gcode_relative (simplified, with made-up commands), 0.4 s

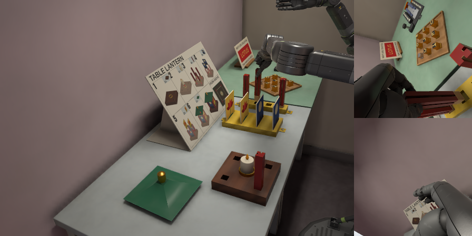R 443 -252 492, 16 99 3, 99 -17 3, 96, tips 15 -12 123, 21 106 124, 4 106 125, -13 107 122, -28 104 102. L 545 -155 183, 47 0 -88, 0 100 0, 7, tips 15 -32 124, 15 -63 125, 6 -45 63, -10 -42 56, -22 -42 51. Base. Camera 199 1169 725, 46 -74 -49, -87 -48 -9

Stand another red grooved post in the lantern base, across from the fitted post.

T1 G91 G1 X-0.3 Y-0.1 Z0.0
T2 G91 G1 X-6.1 Y38.1 Z72.7 A0.0 B0.0 C-0.5 S0.0
